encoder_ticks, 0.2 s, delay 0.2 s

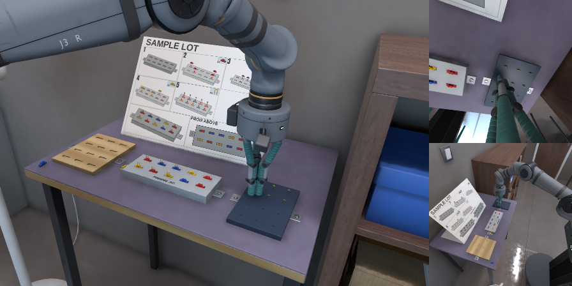R joints 23 1 70 53 -19 67 -103, 656 -269 25, 0 0 -100, 87 -50 0, 2. Torso joints 773. Base. Camera 84 -426 441, 81 36 -46, 43 -90 4
2315,2060,2840,2652,1837,2812,875,2,773,0,0,2048

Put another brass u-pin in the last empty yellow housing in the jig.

2312,2056,2790,2676,1828,2843,871,0,773,0,0,2048
